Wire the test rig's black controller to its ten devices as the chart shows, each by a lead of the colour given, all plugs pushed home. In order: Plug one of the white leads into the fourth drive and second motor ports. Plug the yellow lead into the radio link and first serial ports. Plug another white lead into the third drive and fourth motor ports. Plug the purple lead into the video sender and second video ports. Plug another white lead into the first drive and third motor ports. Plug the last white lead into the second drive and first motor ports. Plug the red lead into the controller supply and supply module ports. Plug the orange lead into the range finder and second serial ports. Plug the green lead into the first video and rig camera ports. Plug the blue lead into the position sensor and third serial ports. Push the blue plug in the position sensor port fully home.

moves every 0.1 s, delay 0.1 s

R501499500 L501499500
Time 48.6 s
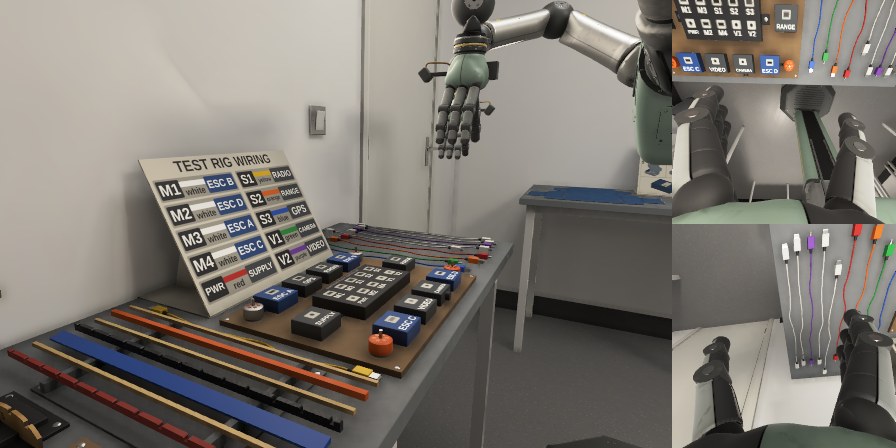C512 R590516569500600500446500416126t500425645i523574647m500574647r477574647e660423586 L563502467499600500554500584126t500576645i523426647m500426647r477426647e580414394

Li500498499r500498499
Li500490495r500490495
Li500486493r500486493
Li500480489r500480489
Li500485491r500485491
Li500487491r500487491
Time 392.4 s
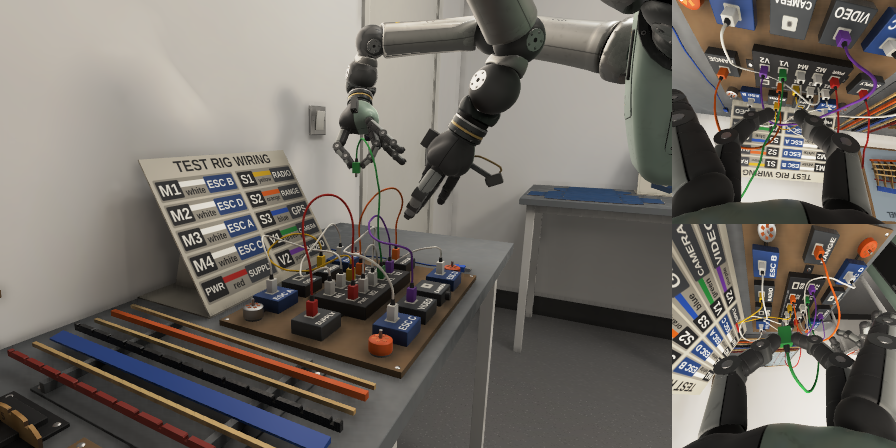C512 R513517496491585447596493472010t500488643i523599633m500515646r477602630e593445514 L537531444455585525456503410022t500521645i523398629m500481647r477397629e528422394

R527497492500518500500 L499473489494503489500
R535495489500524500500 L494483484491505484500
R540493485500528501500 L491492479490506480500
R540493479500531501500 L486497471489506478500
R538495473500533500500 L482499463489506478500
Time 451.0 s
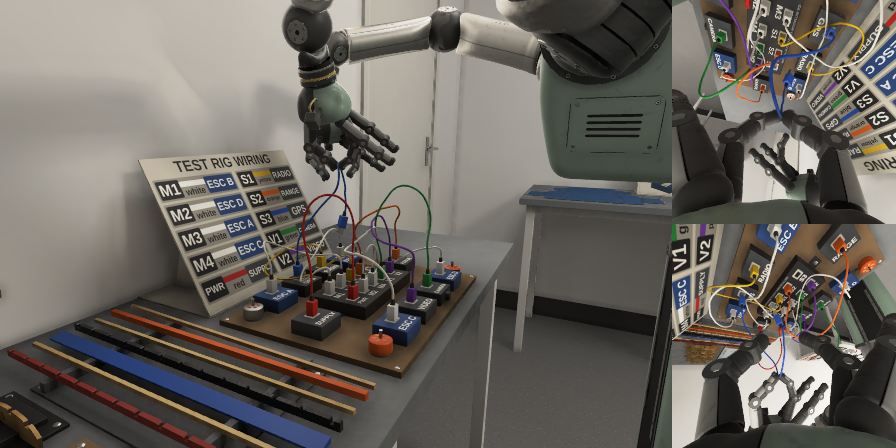C512 R502522483514584447599493515035t500473645i523602629m500525646r477603629e569441528 L500514450518591537405507530000t500506642i523397629m500490643r477397628e493433348

hold
hold
hold
hold
hold
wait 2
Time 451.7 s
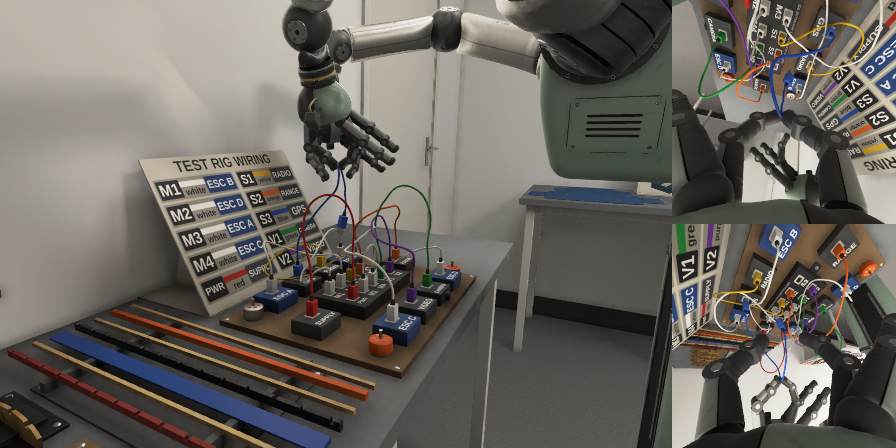C512 R502522484514585448599493514035t500473645i523602629m500525646r477603629e569441528 L500514450518591537405507530000t500506642i523397629m500490643r477397628e493433348

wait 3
L501498500500496500500
L501498501500492500500
L500497502500489500500
L500497502500486500500
L500497502500485501500
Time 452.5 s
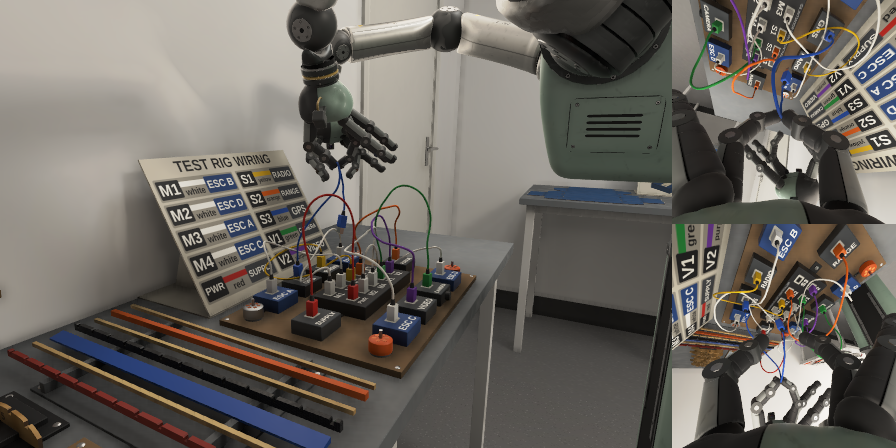C512 R502522484514585448599493514035t500473645i523602629m500525646r477603629e569441528 L500513451513591539402507517000t500506642i523397629m500490643r477397628e493434348

L500497502500485501500e501496502
L500496502500485500500
L500497502499485500500
L500497503499484500500
L500497503500484500500
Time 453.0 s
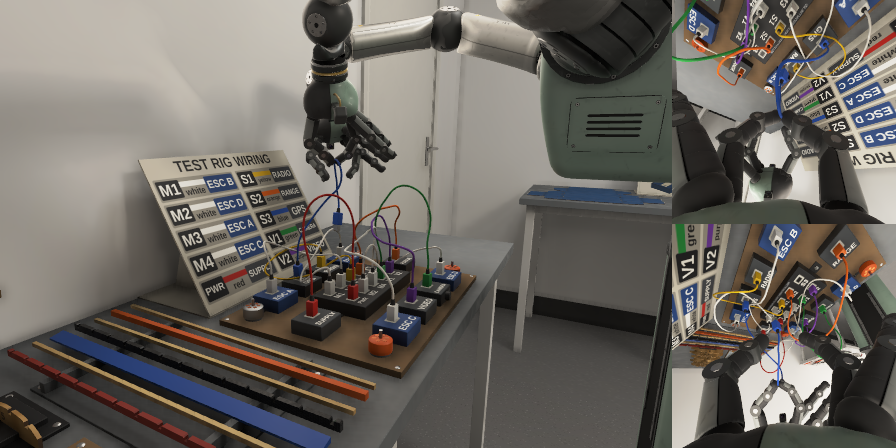C512 R502522484514585448599493514035t500473645i523602629m500525646r477603629e569441528 L499512452501591541401507488000t500506642i523397629m500490643r477397628e493432348

L500497502500485500500
L501497502500485500500e502492509
L501497502500484501500
L501498502500484501500
L501498502500485500500
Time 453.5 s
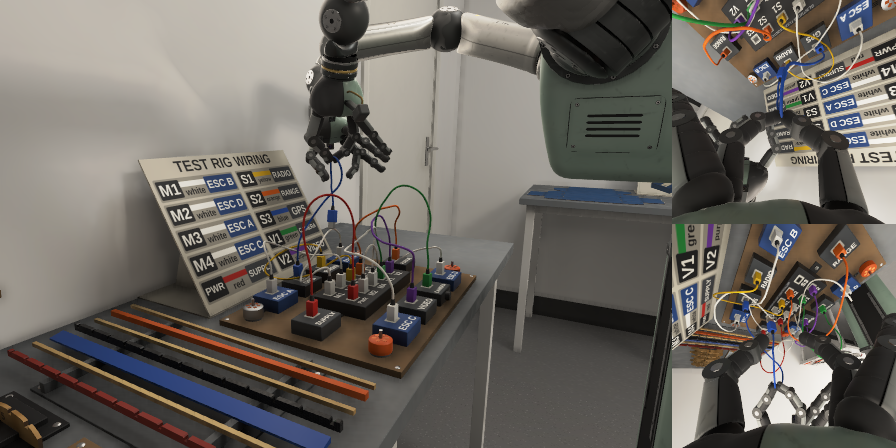C512 R502522484514585448599493514035t500473645i523602629m500525646r477603629e569441528 L498511453489591540409507459000t500505642i523397629m500491643r477397628e494428352

L501498502500485500500
L501499501499485500500
L501498502500484500500
L501498502500485501500
L501498502500486501500e504491517
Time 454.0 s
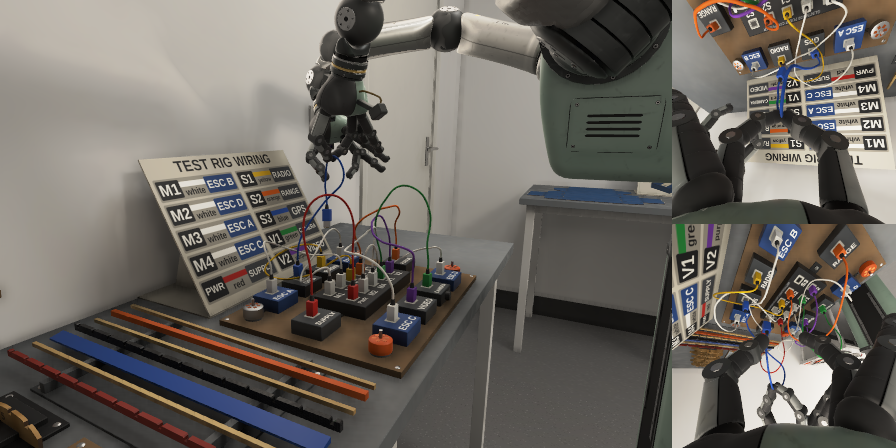C512 R502522484514585448599493514035t500473645i523602629m500525646r477603629e569441528 L498510454478591535425507435000t500505642i523397629m500491643r477397628e495425360

L501498501500488500500
L501498501500490500500
hold
hold
hold
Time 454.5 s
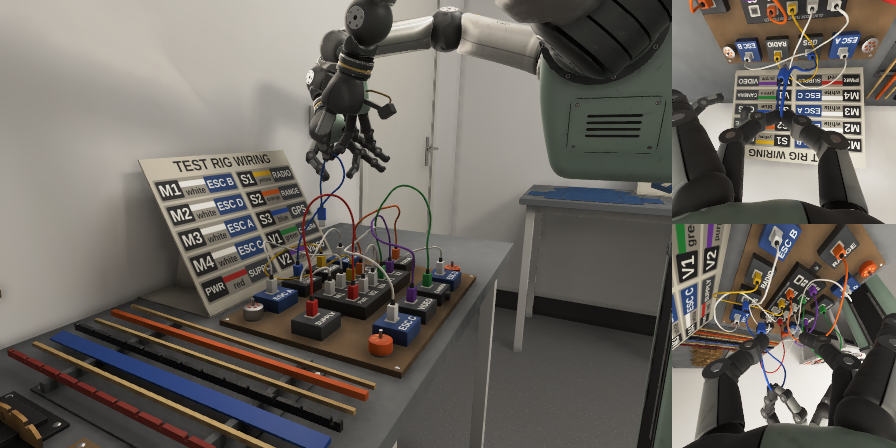C512 R502522484514585448599493514035t500473645i523602629m500525646r477603629e569441528 L498510455472591531437507423000t500505642i523397629m500491643r477397628e497421366

hold
hold
hold
hold
hold
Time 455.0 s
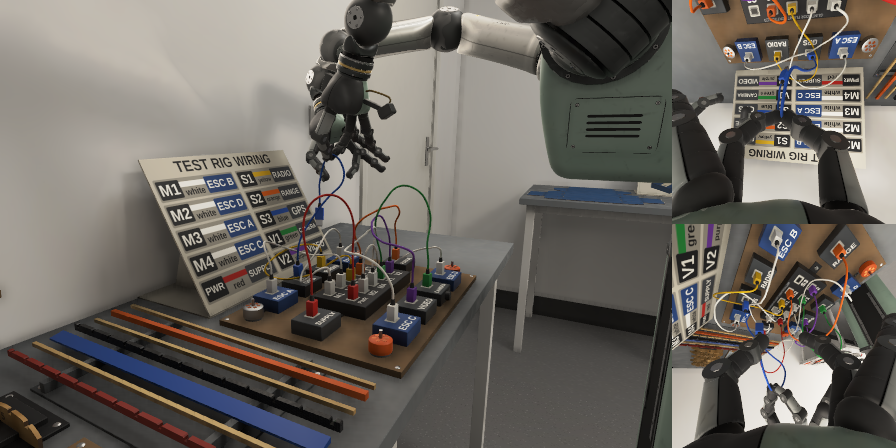C512 R502522484514585448599493514035t500473645i523602629m500525646r477603629e569441528 L498510455472591531436507423000t500505642i523397629m500491643r477397628e497421366

hold
hold
hold
R499504497497503501500t500503500m500497500
R496510494494505503500t500506498i500499501m500493498r500498502
R494515493491506504500t500502500i500501500m500499500r500500501
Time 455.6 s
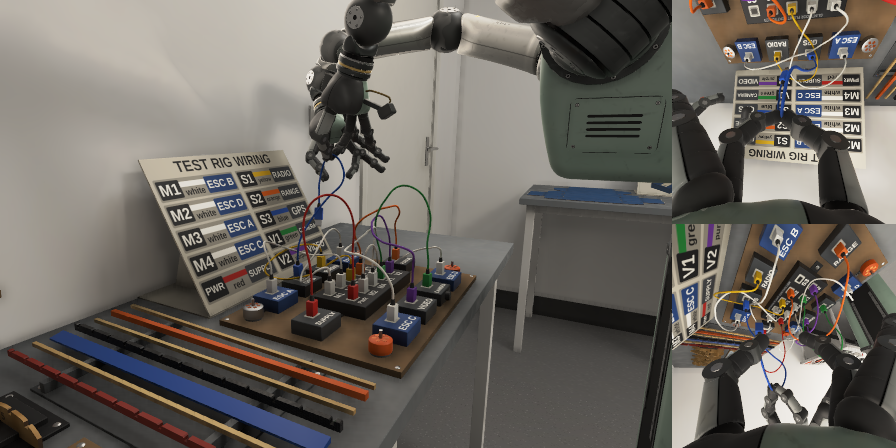C512 R501523483512584447599493512034t500474645i523602629m500525646r477603629e569443529 L498510455472591531436507423000t500505642i523397629m500491643r477397628e497421366

R493516492490508504500t500502500m500498500
R492518491489508504500t500508498i500498502m500489497r500497502
R491517489490507504500t500500501i500499500m500500501r500499500
R492516488493506503500t500498500i500501499r500503498
R493513488495504502500m500506502r500502498
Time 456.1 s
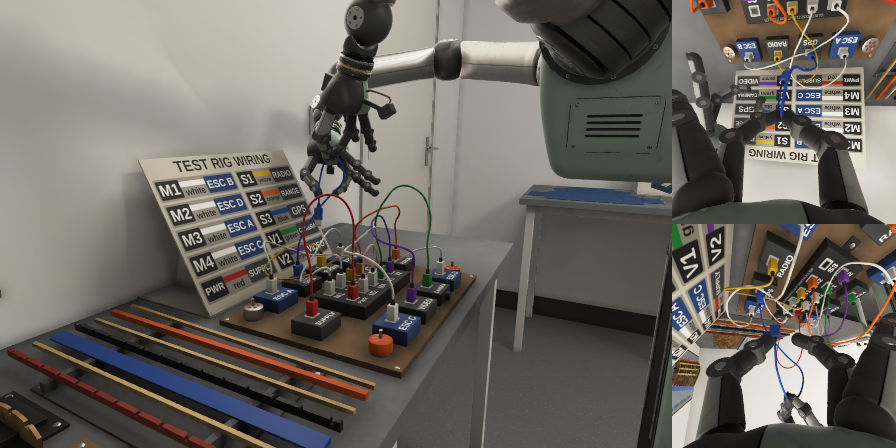C512 R496532478499573432600501500019t500480644i523601631m500516645r477598633e573458538 L498510455472591531436507423000t500505642i523397629m500491643r477397628e497422366

R495510489497502502500t500498500i500504496r500504496
R497508491499501501500i500503497r500502498
R499504494
Ri500503497
hold
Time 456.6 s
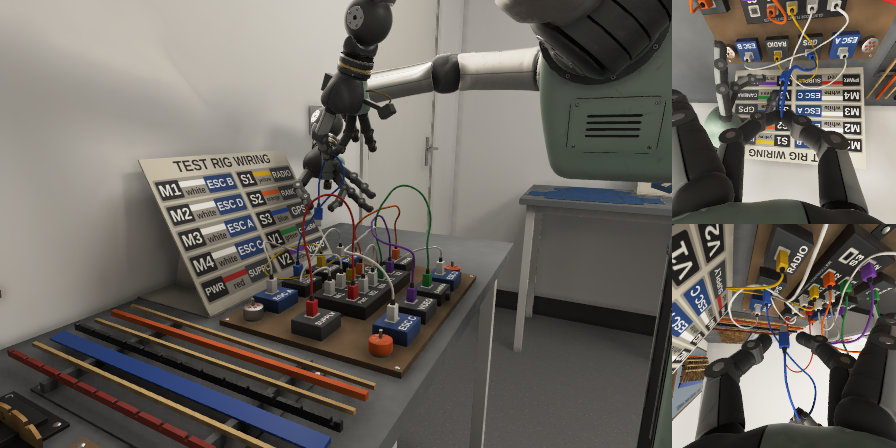C512 R493537474495570429600503496028t500476645i523601631m500522647r477602629e572465538 L498510455472591531436507423000t500505642i523397629m500491643r477397628e497422366

hold
hold
R501499500
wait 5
R500499499
hold
hold
hold
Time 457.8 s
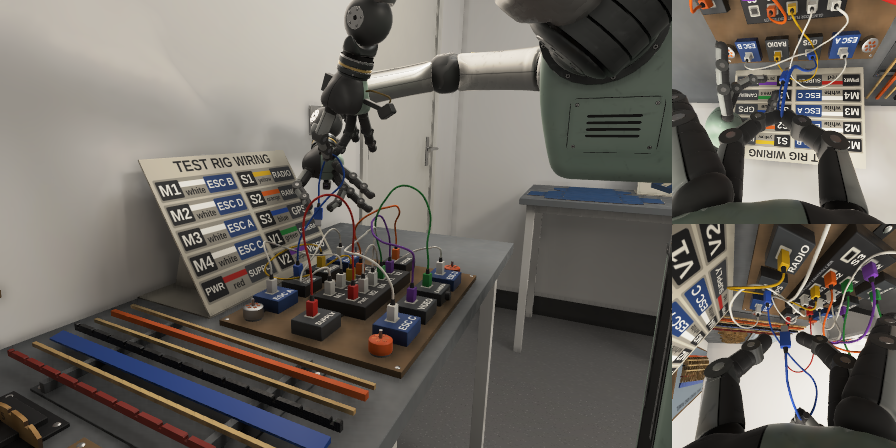C512 R493537474495570429600503496028t500476645i523601631m500522647r477602629e572465538 L498510455472591531436507423000t500505642i523397629m500491643r477397628e497422366

R502499496500501500500
R501499493500502500500
R501499490500502500500
R501499488500503500500
R501499487500503500500
R502499488501503500500
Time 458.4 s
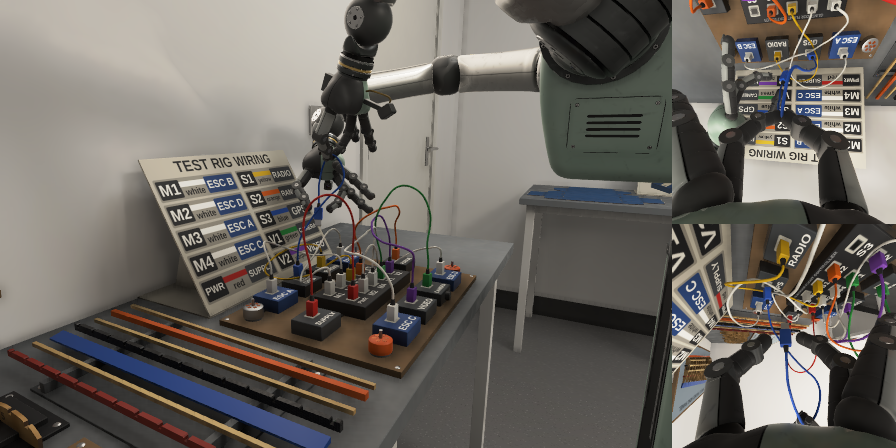C512 R493537470492570429600503492028t500476645i523601631m500522647r477602629e572466538 L498510455472591531436507423000t500505642i523397629m500491643r477397628e497422366

R501499489501503500500
R501499491500502500500
R501499495
R501499498
hold
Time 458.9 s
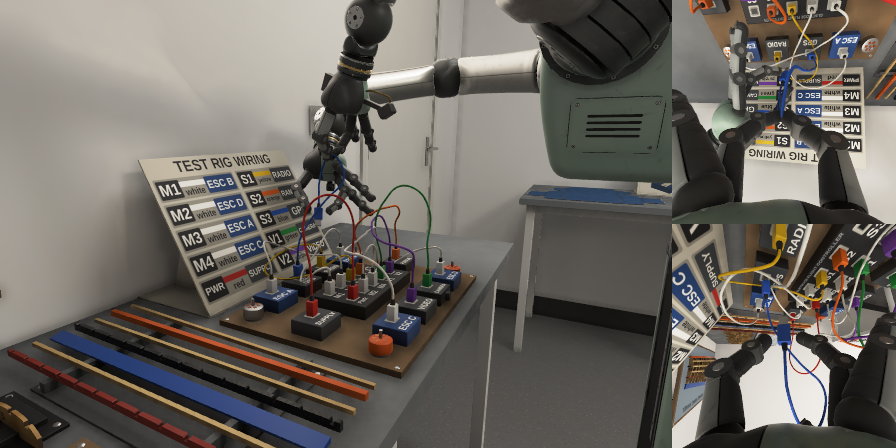C512 R493537465490571430599503488028t500476645i523601631m500522647r477602629e572468538 L498510455472591531436507423000t500505642i523397629m500491643r477397628e497422366

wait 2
Rt500503500i500502498m500496500
R501500499t500504500m500495500
Rt500504500m500495500
Rt500504500m500496500
Rt500502500m500495499
Rt500509497i500500499m500486494r500496503
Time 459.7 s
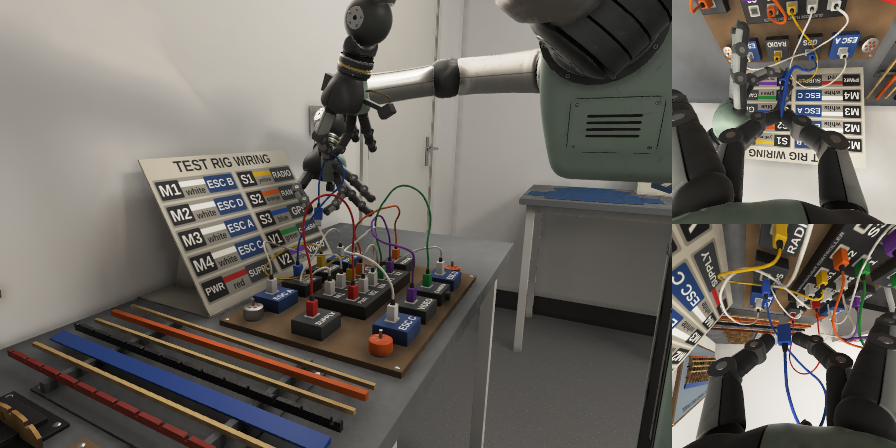C512 R492537465490571430599503489018t500481645i523600632m500516647r477602629e572468538 L498510455472591531436507423000t500505642i523397629m500491643r477397628e497422366

Rt500502500i500503497m500499500r500501500
Rt500503499i500503498m500496499r500500501
Rt500506498i500501500m500491497r500496503
Ri500496503m500488496r500494505
Ri500493506m500490496r500491507
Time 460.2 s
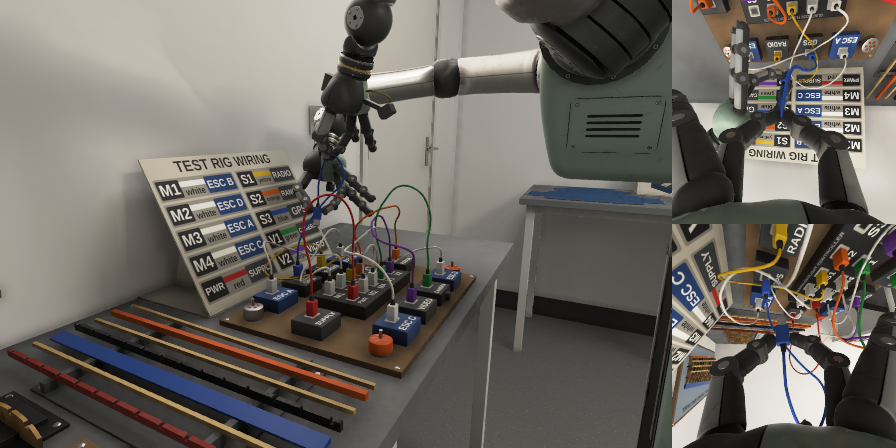C512 R493537465490571430599503489013t500483644i523600632m500513646r477601631e572468538 L498510455472591531436507423000t500505642i523397629m500491643r477397628e497422366

R502500499i500493506m500493497r500495504
Rt500504499m500495498
R501500500t500503499i500498501m500496498r500501499
Ri500502499m500496499r500503498
Ri500504497
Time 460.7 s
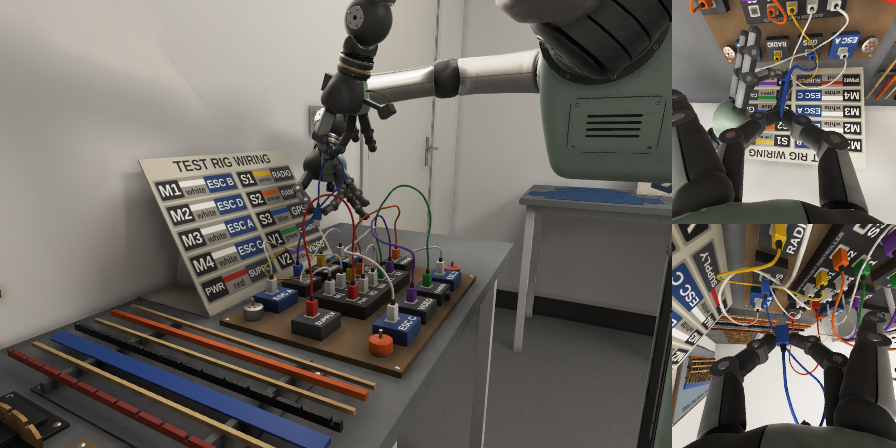C512 R493538465490571430599503489013t500483644i523590640m500513646r477590639e572468538 L498510455472591531436507423000t500505642i523397629m500491643r477397628e497422366

Rr500504497
hold
Rt500502500i500505497r500503498
Rt500520494i500506495m500484493r500506495
Rt500521493i500506495
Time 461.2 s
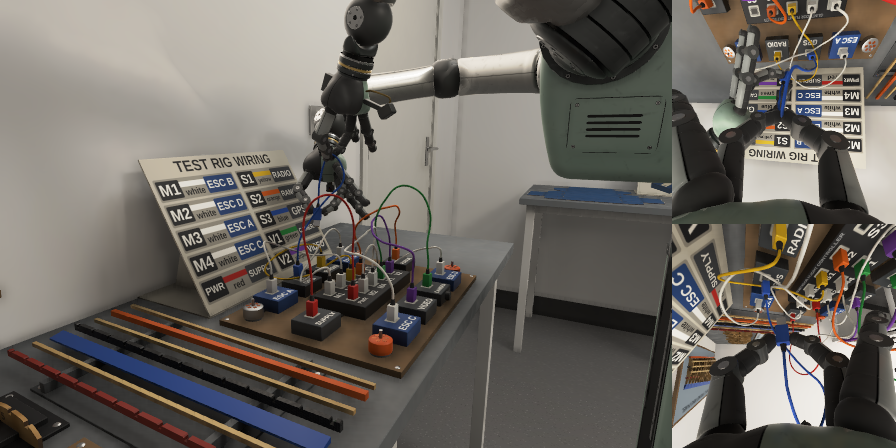C512 R493538465490571430599503489013t500483644i523592638m500513646r477592638e572468538 L498510455472591531436507423000t500505642i523397629m500491643r477397628e497422366

Ri500509492r500506495
Rt500516493i500509493m500481491r500506495
Rt500514494m500478490
Rt500513494r500506495
Rr500506495
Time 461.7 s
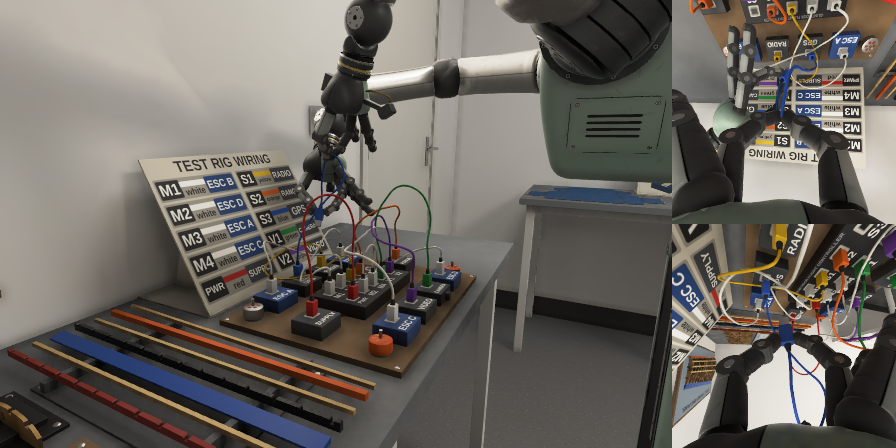C512 R493538465490571430599503489010t500489644i523603628m500516647r477596635e572468538 L498510455472591531436507423000t500505642i523397629m500491643r477397628e497422366

hold
hold
hold
Lt500519503m500486503
Lt500523505m500483505
Lt500527506m500483505
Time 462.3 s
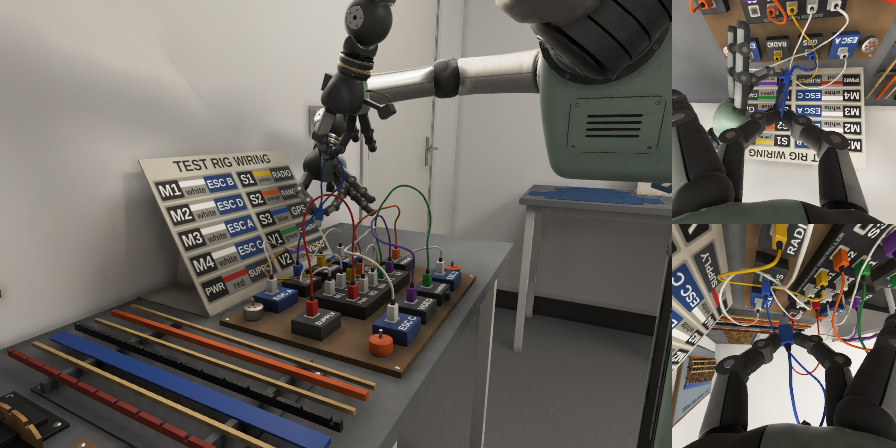C512 R493538465490571430599503489010t500489644i523604628m500516647r477602630e572468538 L498510455472591531436507423000t500507642i523397629m500490643r477397628e497422366

Lt500527503m500483503
Lt500525501m500483502
Lt500523498m500484501
Lt500518497m500486499
Lm500487498
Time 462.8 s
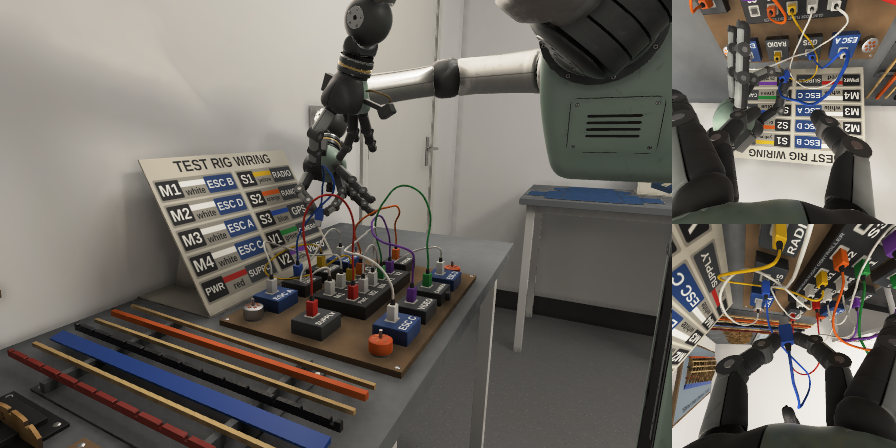C512 R493538465490571430599503489010t500489644i523604628m500516647r477602630e572468538 L498510455472591531436507423065t500545647i523397629m500462649r477397628e497422366

Lm500488498
Lm500491498
Lt500501500m500495499
hold
L501498499
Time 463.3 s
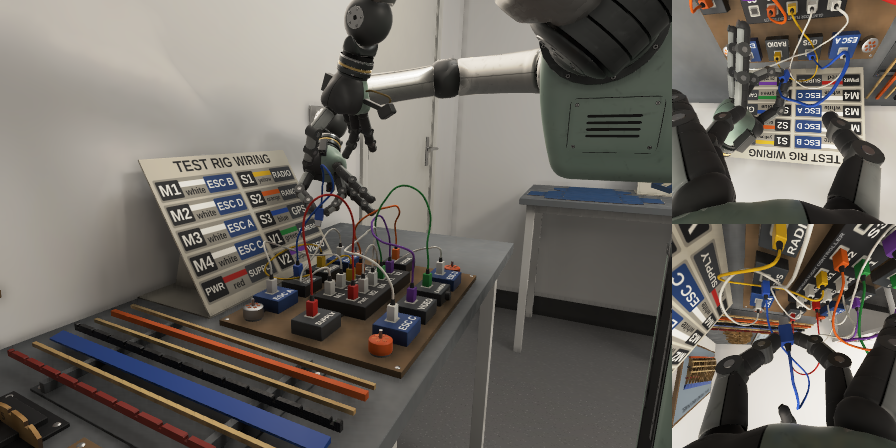C512 R493538465490571430599503489010t500489644i523604628m500516647r477602630e572468538 L498510455472591531436507423092t500556645i523397629m500446647r477397628e497422366

L502491497
L504484495
R502499499501499500500 L505479492500501500500
R503498500501497500500 L505478489499503500500
R505497501501493500500 L503481487499507500500
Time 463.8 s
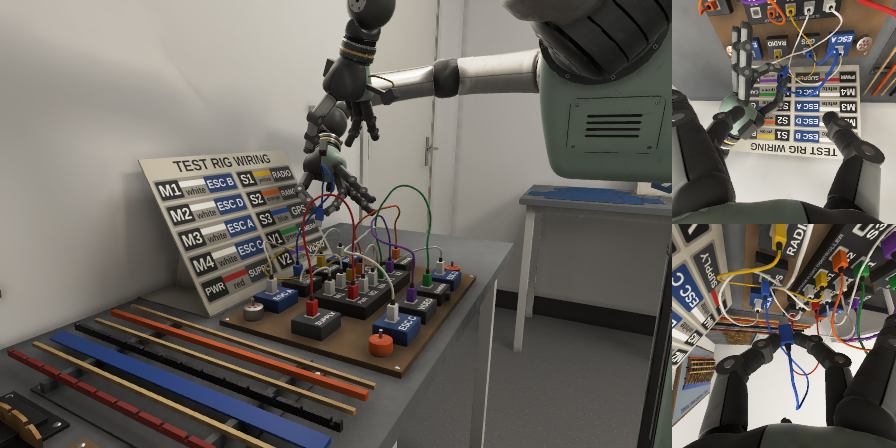C512 R493538465491571430599503490010t500489644i523604628m500516647r477602630e572468538 L499503453473591531436507424092t500556645i523397629m500446647r477397628e498419362

R507497502502490499500 L501486485500510499500
R508497502503487499500 L499490483500512499500e502506471
R509498502504485499500 L498494482499514500500e501508471
R510497503504484498500 L498496482499515500500e500512471
R510496503504483498500 L497497482500515499500e501514472
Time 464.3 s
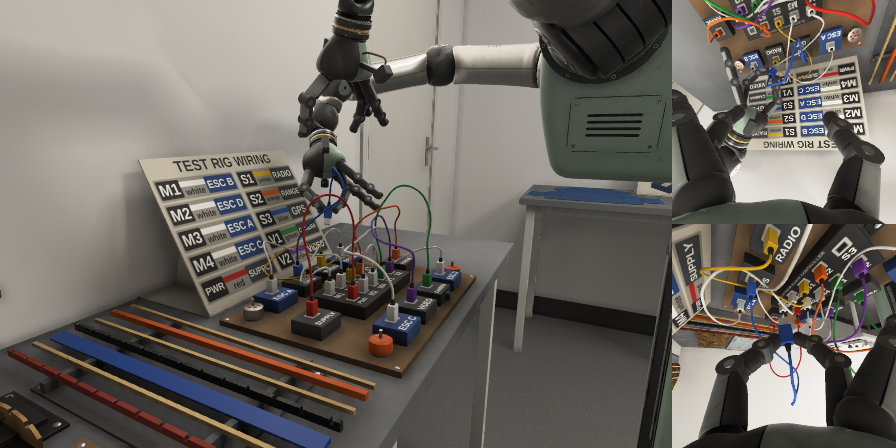C512 R497537466507574433599501512010t500489644i523604628m500516647r477602630e567461532 L498497444480592535421506440092t500556645i523397629m500446647r477397628e500421348

R510496503504483499500 L497496482500515499500
R511496503504483499500 L498496482499515500500
R512497502504483499500 L498496482499515500500
R512498502504484499500 L497496483499515500500
R512500501504484499500 L497496483499515499500
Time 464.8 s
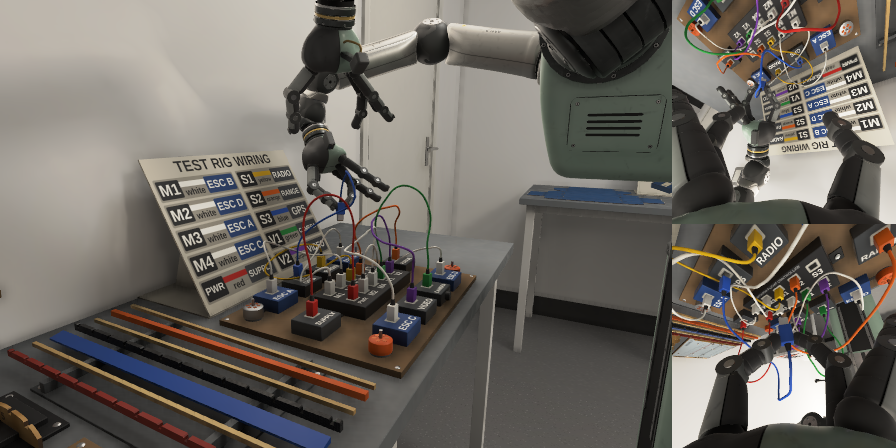C512 R503535468529578445590497543010t500489644i523604628m500516647r477602630e558450519 L496496434492592538407507464092t500556645i523397629m500446647r477397628e502428333

R513500500504483500500 L498496484499514499500
R514500499504483501500 L499496487500511500500
R514501500504484501500 L500497490500509500500
R514501500504484501500 L501498495
R514501499503484501500 L501499499
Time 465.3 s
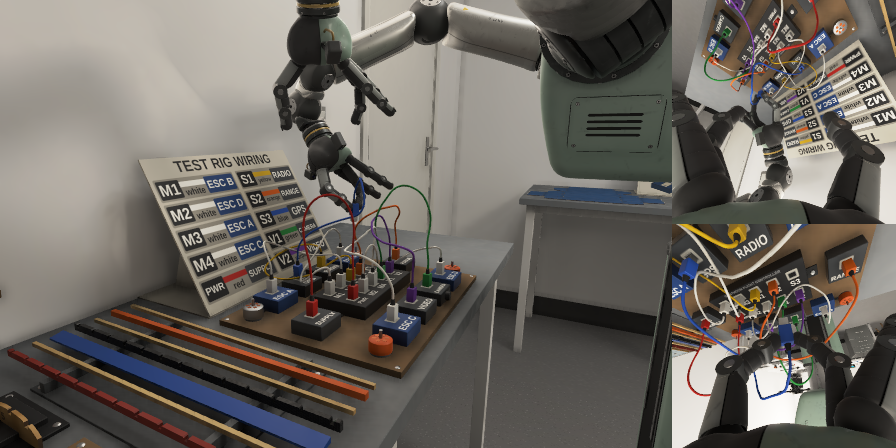C512 R509536468543582462573494568010t500489644i523604628m500516647r477602630e553442505 L495494426501592538401507485092t500556645i523397629m500446647r477397628e503433325

R514501499503484500500
R513502499504485500500
R511501499504487501500
R509500499502490501500 L502499500500501500500
R506500500501494500500 L502499501
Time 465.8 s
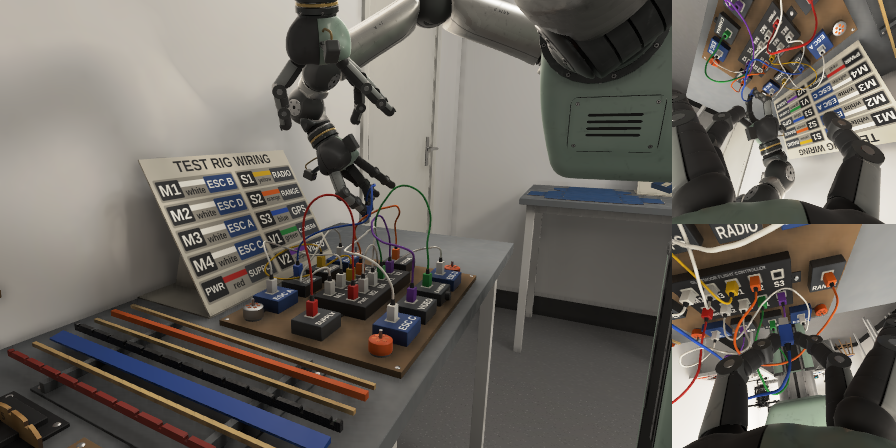C512 R515537467550584481551489585010t500489644i523604628m500516647r477602630e551435492 L495494426502592538401508486092t500556645i523397629m500446647r477397628e503434325

hold
hold
hold
hold
R502508500500500501500
R502518500
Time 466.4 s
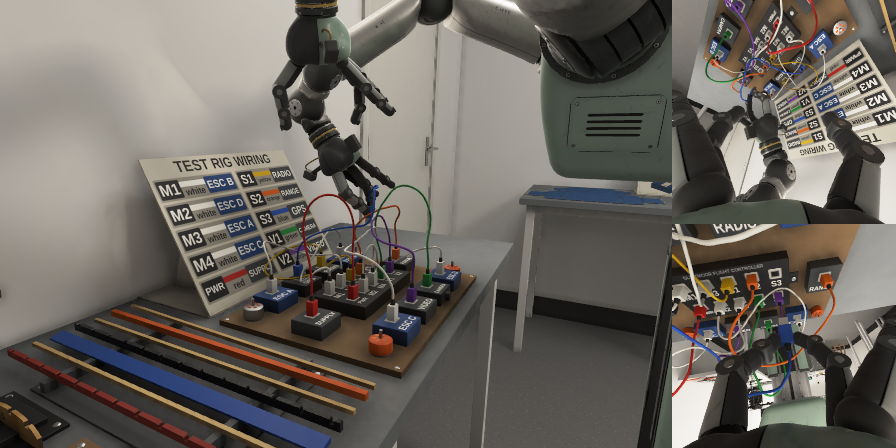C512 R516537467551584482549489586010t500489644i523604628m500516647r477602630e551434491 L495495426502592538401508486092t500556645i523397629m500446647r477397628e503434325

R502526500
R501530500e490528501
R502529500e491530502
R502526500e493526502
R502519500e494522499
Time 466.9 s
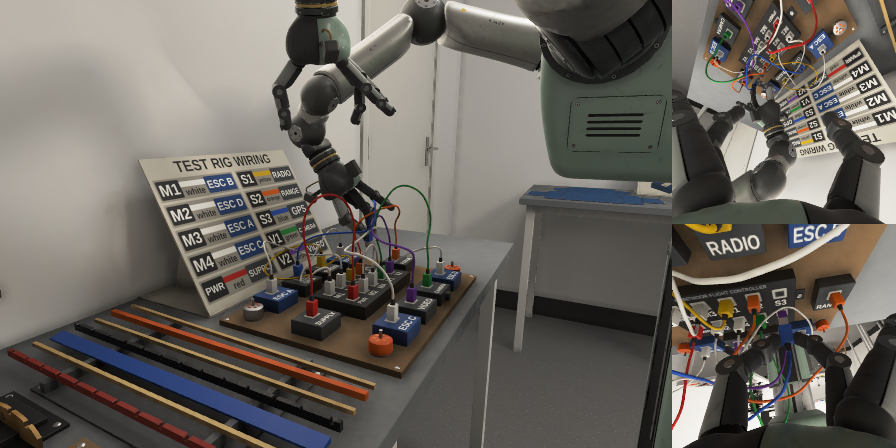C512 R516551467551584482549489586010t500489644i523604628m500516647r477602630e547445493 L495495426502592538401508486092t500556645i523397629m500446647r477397628e503434325

R502513500e496515499
R502507500e498508499
Re499503498
hold
hold
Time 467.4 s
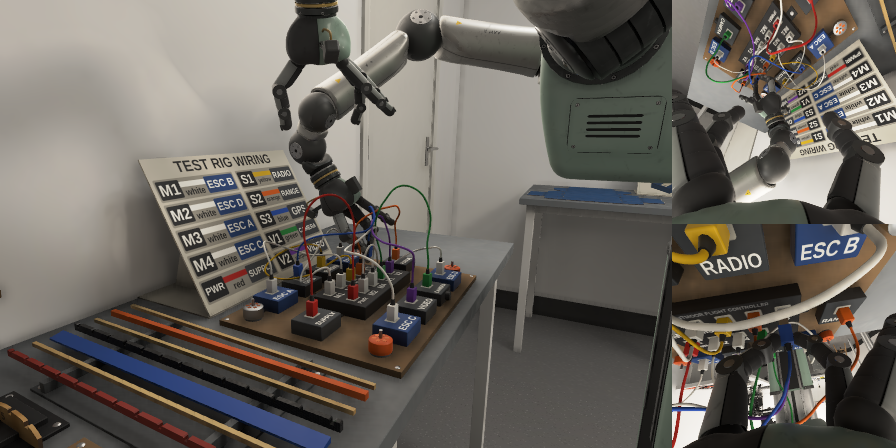C512 R516557467550585482549489586010t500489644i523604628m500516647r477602630e546452494 L495495426502592538401508486092t500556645i523397629m500446647r477397628e503434325

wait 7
R502499501
hold
hold
hold
R502503501
R502507502499500501500e498512502
R502508502498499501500e498513504
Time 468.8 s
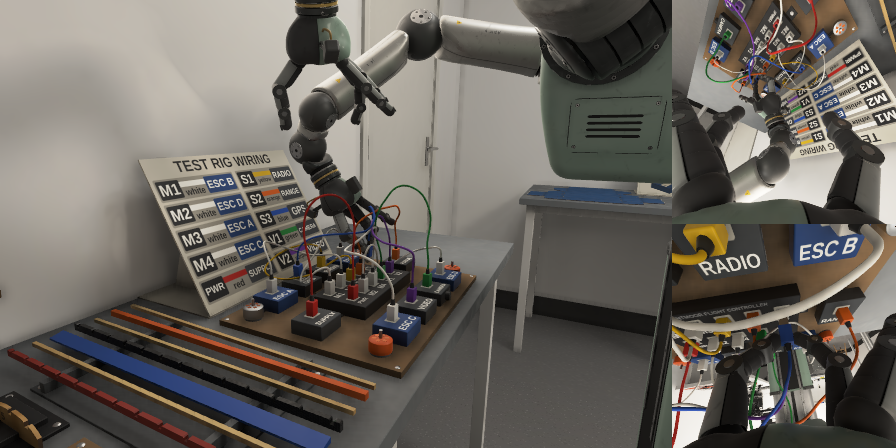C512 R516558468550585482549489586010t500489644i523604628m500516647r477602630e546453495 L495494426502592538401508486092t500556645i523397629m500446647r477397628e503434325

R502506501e499509504
R502505501e499506501
R502503500e498507498
R501503500
R502504500
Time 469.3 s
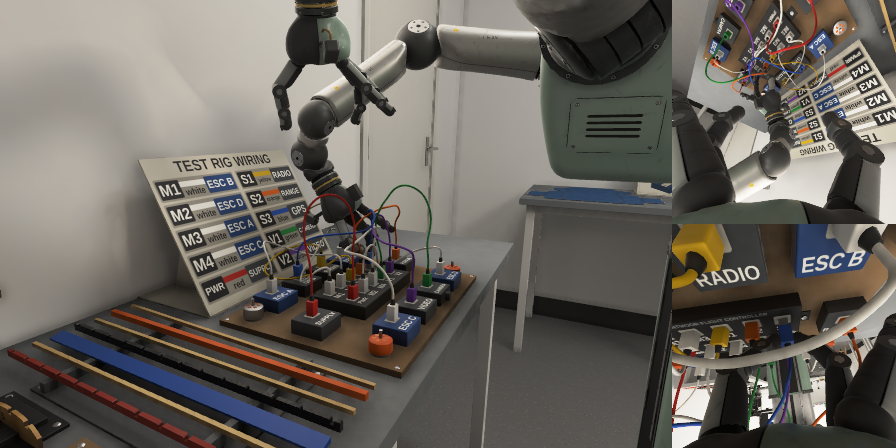C512 R516561468550585481549491587010t500489644i523604628m500516647r477602630e546456496 L495494426502592538401508486092t500556645i523397629m500446647r477397628e503434325

hold
hold
hold
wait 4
Rt500508497i500497503m500483493r500499500
R502502500t500518491i500494505m500468483r500497503
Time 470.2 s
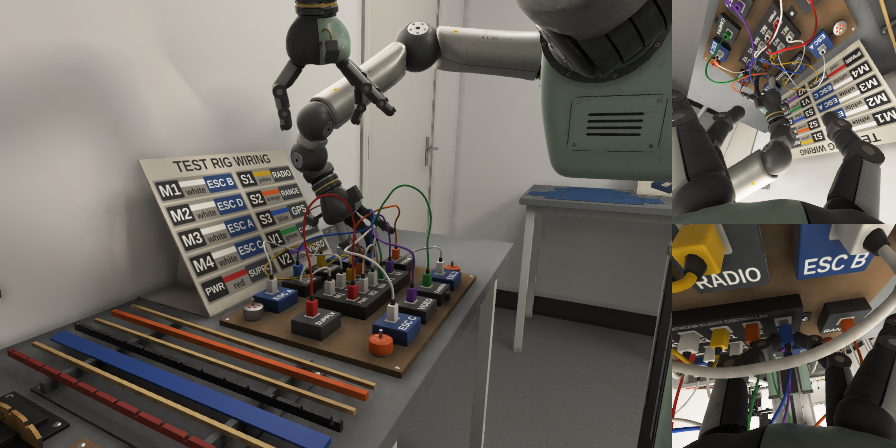C512 R516562468550585481549491587010t500489644i523603629m500517647r477601630e545457495 L495494426502592538401508486092t500556645i523397629m500446647r477397628e503433325

Rt500526484i500494505m500456471r500494505
Ri500494505r500494505
R502502500i500494505m500457472r500494505
R502503500t500525485i500494505r500494505
R502505500i500493505r500493505
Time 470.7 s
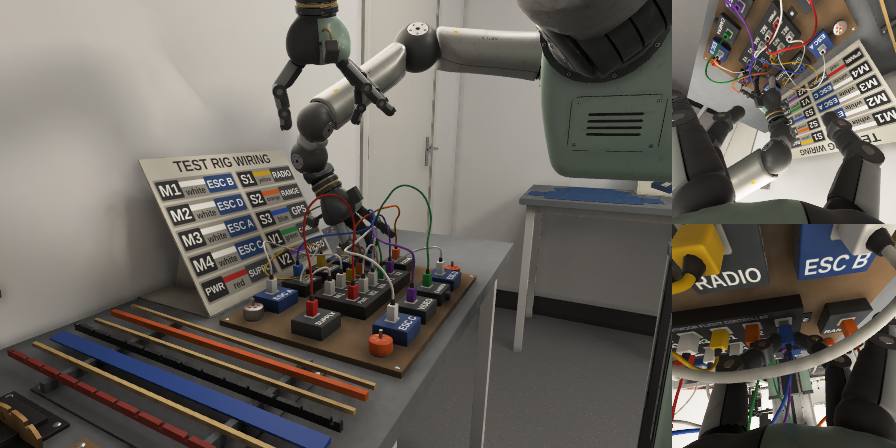C512 R517563468550585481549491587009t500490643i523595636m500516647r477595636e545457495 L495494426502592538401508486092t500556645i523397629m500446647r477397628e503433325

R502506500499500501500
R502507500
R503508500499500501500i500497502r500498501
R503510499
R503511499i500497502r500498501
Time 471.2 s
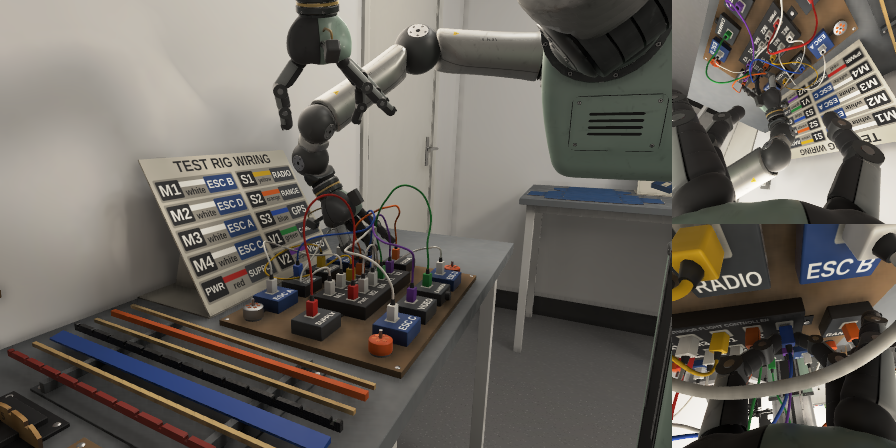C512 R517564468549585480549492587009t500490643i523588640m500516647r477588641e545458496 L495494426502592538401507486092t500556645i523397629m500446647r477397628e503433325

R503509499i500499501r500497502
R503508500499500501500
Ri500501499r500497501
R503508500500500500500i500502499r500499500
hold
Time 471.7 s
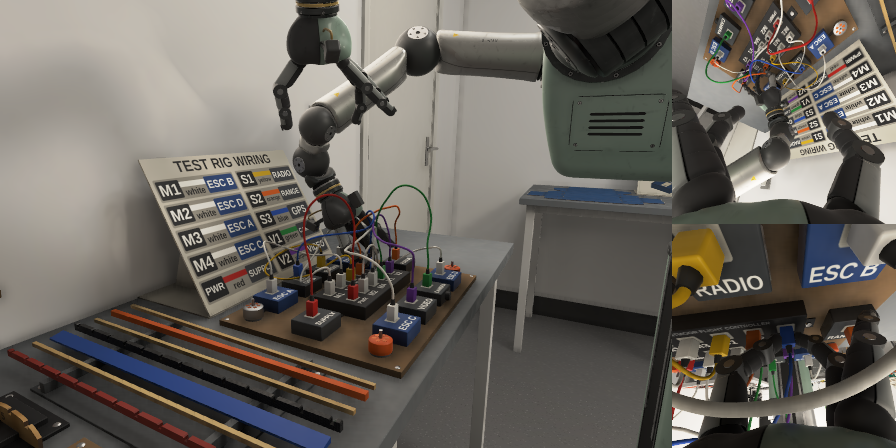C512 R516565467548585479549493587009t500491642i523585642m500517647r477583643e545459497 L495494426502592538401507486092t500556645i523397629m500446647r477397628e503434325

Rr500497501
hold
Rr500496502
Rr500496502
R503506500t500513494i500501500m500475489r500499501
R503504500t500501500m500499500r500502499
R503501500t500499500m500500501
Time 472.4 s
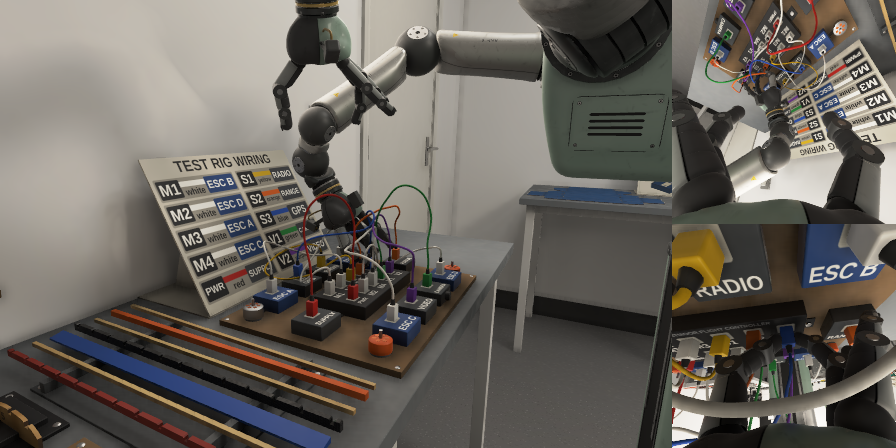C512 R516565467549585480549493587010t500490643i523587641m500517647r477579645e545459497 L495494426502592538401508486092t500556645i523397629m500446647r477397628e503434325

R504500500i500500501m500499500
R504499500t500499500i500498501m500499500
Rt500499500i500499501m500500499
Rt500498500m500501499
R503500500t500498500i500503498m500502499
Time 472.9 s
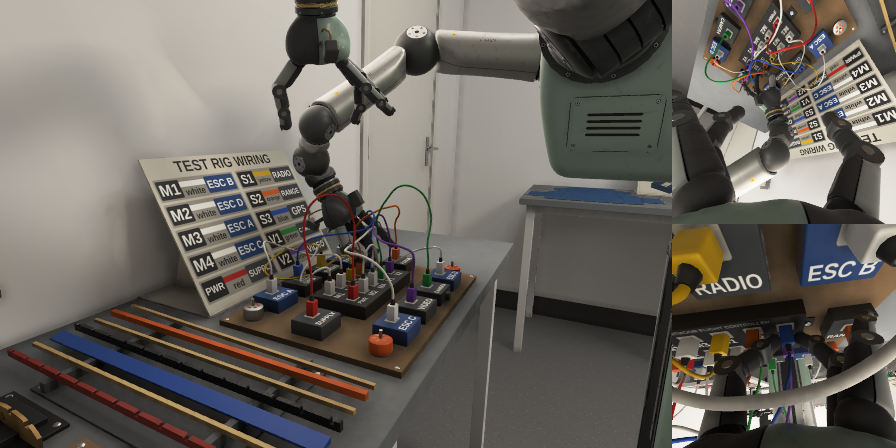C512 R517564468548585479549493587014t500488643i523584643m500519647r477581644e546458498 L495494426502592538401508486092t500556645i523397629m500446647r477397628e503433325

R503499501
R503498502t500498500i500502499m500499500
R502493502m500499500
R501486503t500499499
R498480505
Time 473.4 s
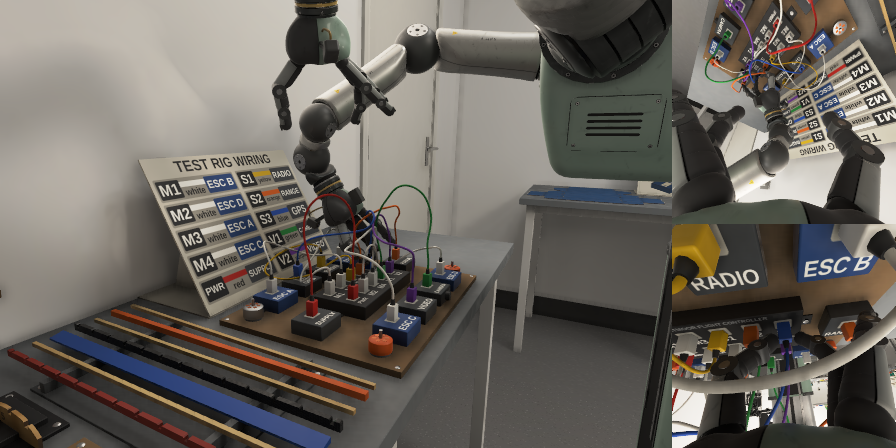C512 R517562468549585480549493587017t500485643i523587642m500520647r477581644e546457498 L495494426502592538401508486092t500556645i523397629m500446647r477397628e503433325

R495475507i500502498r500502499
R493473508t500497501i500508494m500499500r500512493
R491474508t500496502i500512491r500514492
R493481507t500496502i500511491r500513491
R498491504t500497502i500508493r500510492
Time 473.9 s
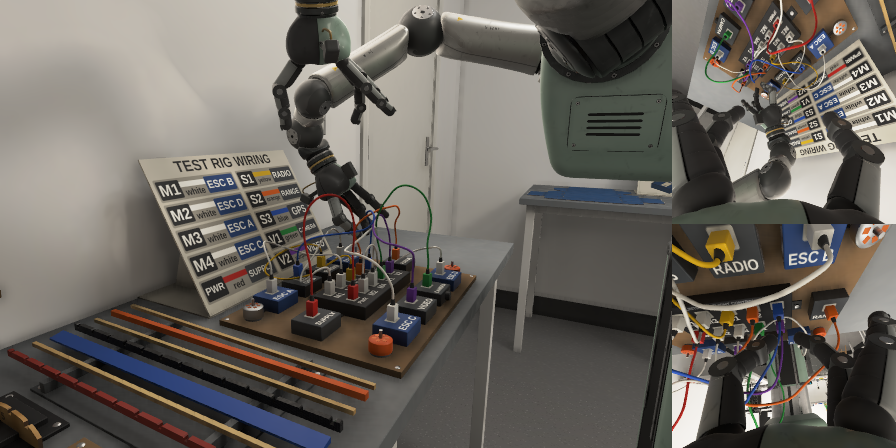C512 R512549472548585480549493587019t500482644i523597634m500519647r477596635e547448495 L495494426502592538401508486092t500556645i523397629m500446647r477397628e503433325

Ri500505496r500504497
Rr500508493
Rt500499500i500502499
Rr500504497
hold
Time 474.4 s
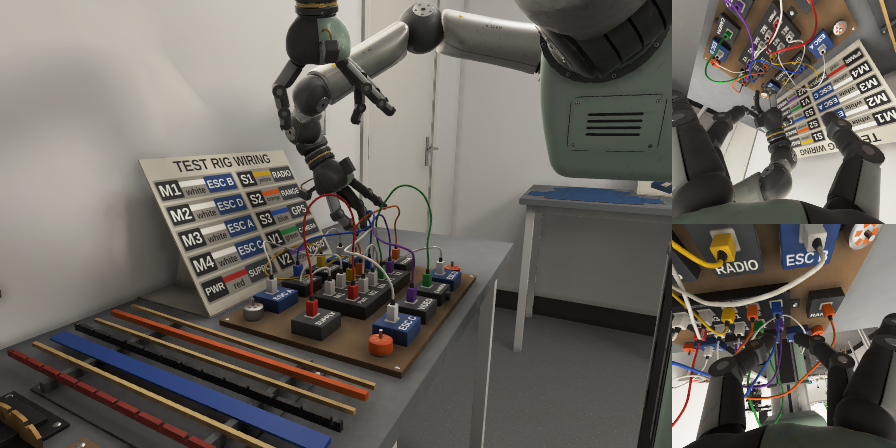C512 R512548472549585480549493587021t500480645i523602629m500519647r477603629e547448495 L495494426502592538401508486092t500556645i523397629m500446647r477397628e503433325

hold
R500488504 L499506507497493500500t500494500i500501500m500503500r500501501
R498476508500501500500 L495513514495486500500t500491500m500507500e492487526
R499468512500504500500r500502498 L493519521493482499500t500488500m500510500e489484537
R503467515500507500500 L491522523491478498500m500511500
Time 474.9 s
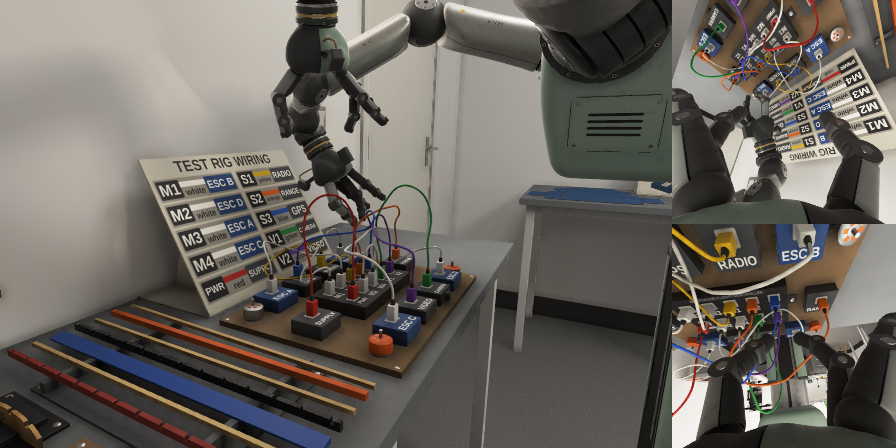C512 R511540475548585479551493586022t500480645i523601630m500519647r477601631e549442495 L492500431497595532405507469079t500549645i523401633m500452647r477397629e500429334

R508468516500512500500 L490525526491476497500t500494500m500511500
R514472517500518500500 L489526527491475496500t500496500m500511500
R518477518500524501500 L488527527491474496500t500495500m500511500
R519480520500527501500 L489527527492475495500t500493500m500512500
R516481522501528500500e539501552 L490527524493478495500t500491500m500512500e492508548
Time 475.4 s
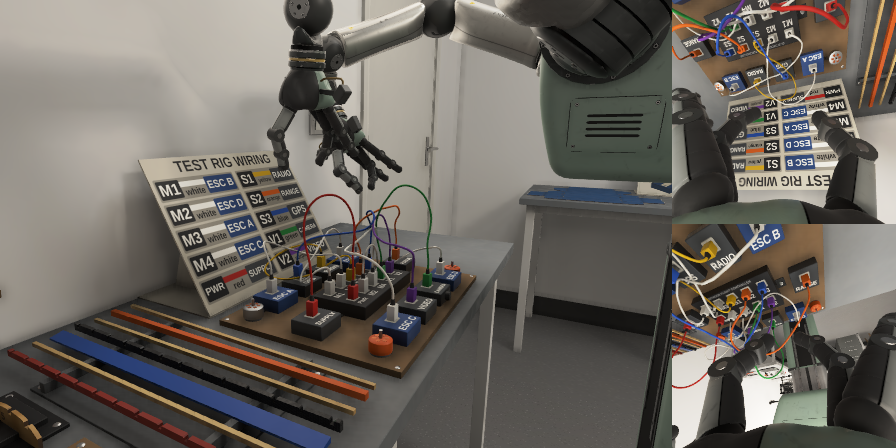C512 R517527483538586465575493565022t500480645i523601630m500519647r477601631e560436514 L486513444494599514427505432057t500542645i523402633m500467647r477398629e494426358

R512482523501528499500e539502543 L491527519494480495500t500489500m500511500
R507482523500527500500e537505537 L494529513496485497500t500488500m500505500
R503483524500526500500 L496531509498491498500t500488500m500504500
R500485522501522500500 L498531504500496499500t500497499m500506498
R499489518501517500500 L500531500t500489496i500498498m500520493r500504503
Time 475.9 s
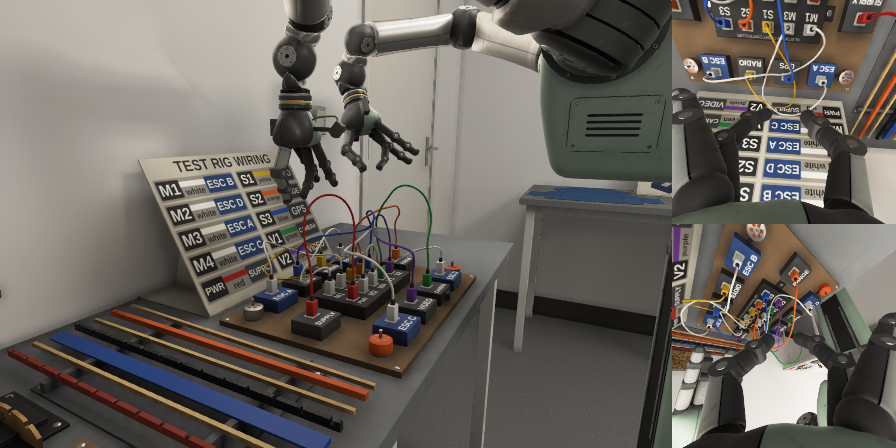C512 R520518496516586452598493520022t500480645i523601630m500519647r477601631e582438538 L482530453499600504450503414031t500527645i523402633m500479647r477398629e491433378

R499493509500510500500 L501527499t500497500i500495496m500501500r500499500
L501520499t500497501m500495502
L500511499t500498500i500495496m500499501r500499499
Lt500499500i500497497m500495501r500499499
Lt500499500
